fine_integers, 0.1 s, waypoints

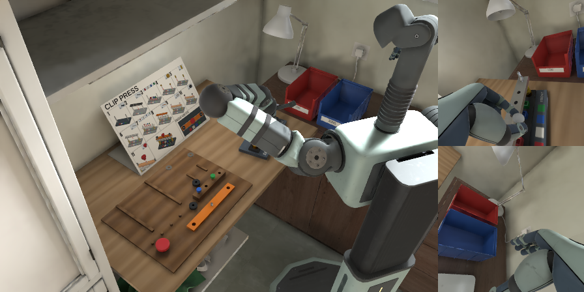R 427 -349 318, 0 0 -100, 100 0 0, 81, tips 13 -10 103, 18 89 104, 3 90 105, -11 90 102. L 450 137 162, 3 -40 -92, -100 4 -5, 6, tips 13 -26 104, 13 -52 105, 6 -38 52, -8 -36 47. Base. Camera -575 667 1091, 69 -21 -69, -30 -95 0
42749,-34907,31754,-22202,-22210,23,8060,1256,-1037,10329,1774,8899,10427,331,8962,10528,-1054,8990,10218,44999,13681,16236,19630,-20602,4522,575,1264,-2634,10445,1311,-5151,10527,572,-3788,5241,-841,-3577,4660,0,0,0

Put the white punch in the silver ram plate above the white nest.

42807,-34972,31717,-22220,-22210,34,8060,1251,-1032,10330,1776,8897,10428,329,8961,10529,-1056,8988,10219,47239,13914,17490,17179,-20123,5681,0,1367,-3817,10073,1491,-3987,10143,568,-3737,5306,-838,-3533,4694,-22,-12,-1
